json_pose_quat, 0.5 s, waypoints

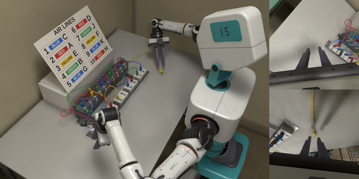R 474 -357 53, -43 48 -77, -74 -67 -1, 25. L 448 376 157, 34 0 -94, 67 -70 25, 36. Base. Camera -19 857 1173, 34 -60 -72, -87 -50 1
{"right": {"position": [0.474, -0.357, 0.053], "rotation": [0.140, -0.860, 0.380, 0.310], "gripper": 0.025}, "left": {"position": [0.448, 0.376, 0.157], "rotation": [0.067, 0.907, 0.383, 0.161], "gripper": 0.036}, "base": [0.000, 0.000, 0.000]}

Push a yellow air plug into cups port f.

{"right": {"position": [0.469, -0.348, 0.015], "rotation": [0.101, -0.900, 0.319, 0.279], "gripper": 0.023}}
